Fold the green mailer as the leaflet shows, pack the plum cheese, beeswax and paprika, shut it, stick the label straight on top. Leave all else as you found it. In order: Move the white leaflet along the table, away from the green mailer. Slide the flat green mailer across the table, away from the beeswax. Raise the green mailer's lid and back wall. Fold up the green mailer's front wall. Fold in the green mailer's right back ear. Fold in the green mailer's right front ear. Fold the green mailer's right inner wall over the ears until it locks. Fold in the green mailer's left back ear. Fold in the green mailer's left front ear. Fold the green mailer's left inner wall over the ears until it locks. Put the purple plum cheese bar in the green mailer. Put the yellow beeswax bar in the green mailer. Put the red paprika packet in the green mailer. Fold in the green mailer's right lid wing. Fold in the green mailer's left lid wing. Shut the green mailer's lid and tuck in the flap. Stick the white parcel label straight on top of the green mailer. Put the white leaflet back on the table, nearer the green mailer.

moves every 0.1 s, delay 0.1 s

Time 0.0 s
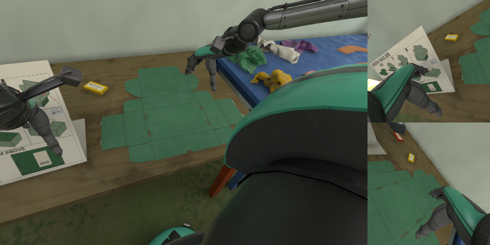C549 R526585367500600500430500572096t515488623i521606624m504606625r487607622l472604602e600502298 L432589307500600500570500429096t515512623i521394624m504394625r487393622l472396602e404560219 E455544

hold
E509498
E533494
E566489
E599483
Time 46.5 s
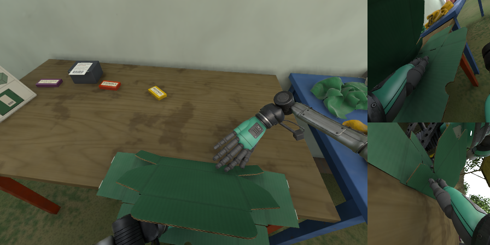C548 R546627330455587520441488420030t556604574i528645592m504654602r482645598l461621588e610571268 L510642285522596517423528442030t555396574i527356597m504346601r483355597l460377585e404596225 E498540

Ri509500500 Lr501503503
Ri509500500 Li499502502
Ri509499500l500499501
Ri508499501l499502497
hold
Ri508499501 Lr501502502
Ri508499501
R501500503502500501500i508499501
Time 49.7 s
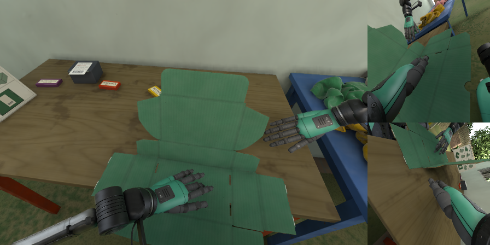C548 R601619335499593536402506483030t556604574i527643596m504654602r482645598l461620588e628552247 L500630286513599508413515453018t555396574i527357597m505370621r482355597l460377585e397589235 E498540

R515501485496510498500 L466478511496519507500m500485489
R507501492498505499500 L473483509497515505500m500490491
L487491505m500492492
L497497501499502501500m500494493
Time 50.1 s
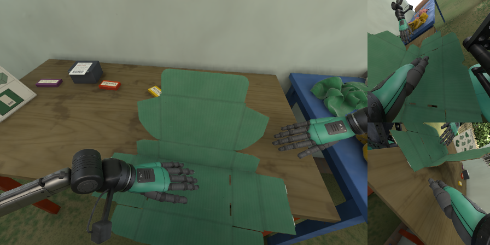C548 R607620328507595532400509496030t556604574i527643596m504654602r482645598l461620588e631545240 L488622289505600502403506475027t555396574i527357597m505351607r482355597l460377585e388575244 E498540

hold
L500500500
R500496500 L500498500
R500489500e499495499 L500490500501500500500e502494496
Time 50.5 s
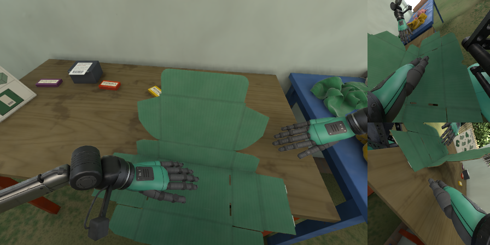C548 R607620329507595532400509496030t556604574i527643596m504654602r482645598l461620588e631545240 L488622289505600501403505475030t555396574i527357597m505347602r482355597l460377585e388574245 E498540

R500481500e498491497 L500482500e503487493
R500478499e498490497 L500478500e504482492
R500483499e497496497 L500482499e504484494
R500490500e497503497 L500489499499500500500e504490495
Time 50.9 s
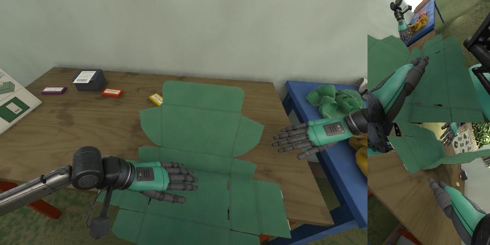C546 R607620332507595532400509496030t556604574i527643596m504654602r482645598l461620588e630550242 L488622293505600502403505475030t555396574i527357597m505347602r482355597l460377585e389578246 E498540

R500499500e497508498 Le502498497
Re499507499
hold
hold
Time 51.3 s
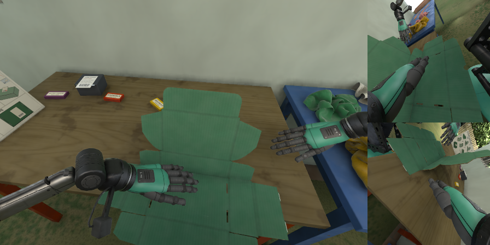C545 R607622333507595531400508496030t556604574i527643596m504654602r482645598l461620588e629555242 L488623294505600501403505475030t555396574i527357597m505347602r482355597l460377585e390578245 E498540

hold
L500500500 B498501498
B488503492
B473507483
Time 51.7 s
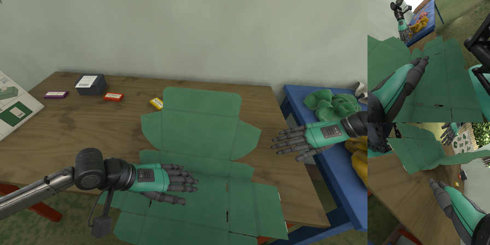C545 R607622333507595531400508496030t556604574i527643596m504654602r482645598l461620588e629554242 L488623293505600501403505475030t555396574i527357597m505347602r482355597l460377585e390578245 E498540

R500497496500500500500 B459510474
B450513467
R499496495 B445515464
B446515465
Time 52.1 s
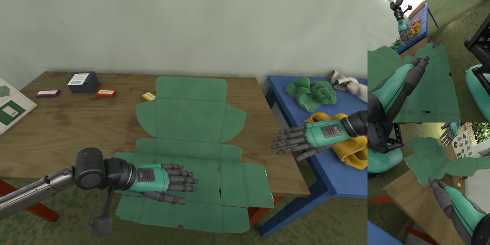C545 R607621333507595531400508496030t556604574i527643596m504654602r482645598l461620588e629555247 L488623294505600501403505475030t555396574i527357597m505347602r482355597l460377585e390578247 E498540

B453512469
B464509476
B478506485
hold
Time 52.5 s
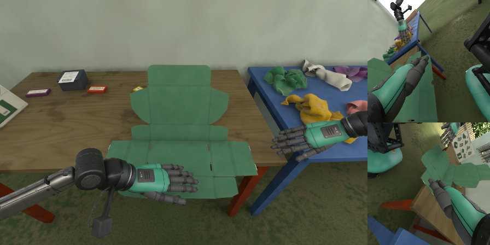C545 R607621333507595532400508496030t556604574i527643596m504654602r482645598l461620588e629555245 L488623294505600502403505475030t555396574i527357597m505347602r482355597l460377585e390579248 E498540

hold
hold
hold
hold
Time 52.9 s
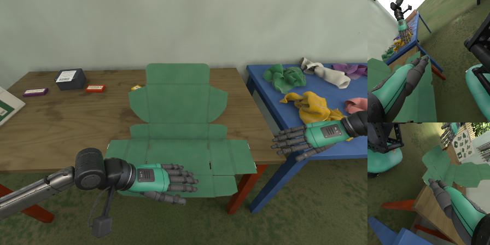C546 R607622332507595531400508496030t556604574i527643596m504654602r482645598l461620588e629554241 L488623293505600501403505475030t555396574i527357597m505347602r482355597l460377585e390578244 E498540

hold
hold
hold
hold
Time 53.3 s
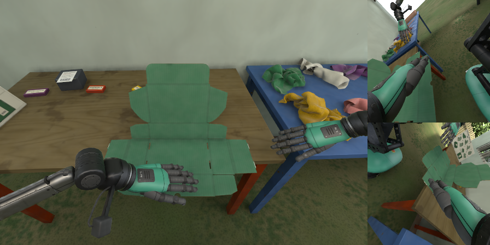C545 R607621333507595531400508496030t556604574i527643596m504654602r482645598l461620588e629555242 L488623294505600502403505475030t555396574i527357597m505347602r482355597l460377585e390578246 E498540

hold
hold
Lt507505503i499503504m500501502
Lt522527517i498509511m500510510r501504504l501501501
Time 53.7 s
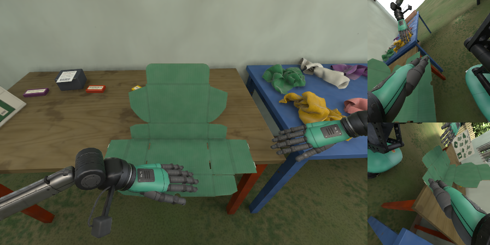C545 R607621333507595531400508496030t556604574i527643596m504654602r482645598l461620588e629555242 L488623294505600501403505475030t555396574i527357597m505346602r482355597l460377585e390578246 E498540

Lt518556535i496525521m499522517r503515513l503505506
Lt489582545i495533522m499537519r504524518l506507508
Lt443590533i497525515m500535513r504531518l509513513
Lt447559517i498515507m500524506l509514511
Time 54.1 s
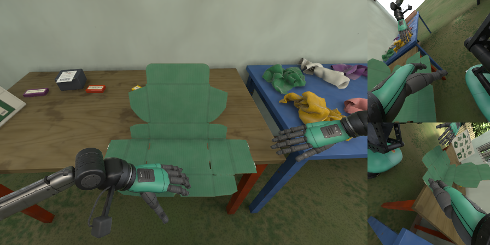C545 R607621333507595531400508496030t556604574i527643596m504654602r482645598l461620588e629555242 L488623294505600501403505475067t567463616i522385620m504377622r485374613l464383592e390578246 E498540

Lt462532501r501514506
Lt486513497
Lt493507498l501501501
hold
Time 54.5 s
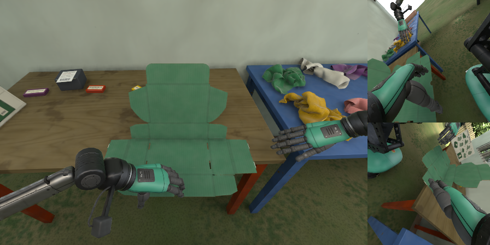C545 R607621333507595531400508496030t556604574i527643596m504654602r482645598l461620588e629555242 L488623294505600501403505475096t518510624i521394624m504393625r487393622l471395601e390578246 E498540

R499500500
R483502502498501502500 L501498502501499497500l500501501
R462504504496503505500 L502497505503497493500
R449506505494504506500 L502497506504496490500
